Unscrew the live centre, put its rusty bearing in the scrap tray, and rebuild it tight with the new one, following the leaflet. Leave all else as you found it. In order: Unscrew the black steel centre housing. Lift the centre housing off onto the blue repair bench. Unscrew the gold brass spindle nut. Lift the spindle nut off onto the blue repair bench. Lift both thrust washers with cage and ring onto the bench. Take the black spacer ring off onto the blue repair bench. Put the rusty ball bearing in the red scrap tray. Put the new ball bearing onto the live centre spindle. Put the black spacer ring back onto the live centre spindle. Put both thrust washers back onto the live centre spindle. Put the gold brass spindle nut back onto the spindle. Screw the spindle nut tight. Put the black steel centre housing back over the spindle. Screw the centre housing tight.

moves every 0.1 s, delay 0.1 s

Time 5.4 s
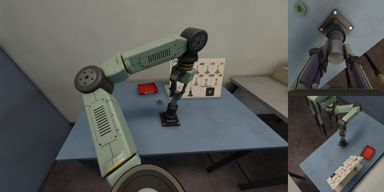C541 R540581344500600500578500437029e458547319

R500500500500441500500e499487492
R500500500500439500500e500498498
R500500500500441500500e500499499
R500500500500440500500e500500500
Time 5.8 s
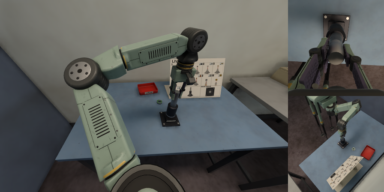C541 R540581344500600500598500522029e457540315

R500500500500440500500e500503502
R500500500500441500500e500502501
R500500500500440500500e500500500
R500500500500441500500e499499499
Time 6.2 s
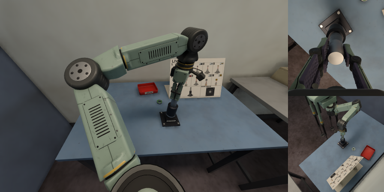C541 R540581344500600500545500589029e457540315

R500500500500440500500e499497498
R500500500500441500500e499500500
R500500500500441500500e500503502
R500500500500440500500e500502501
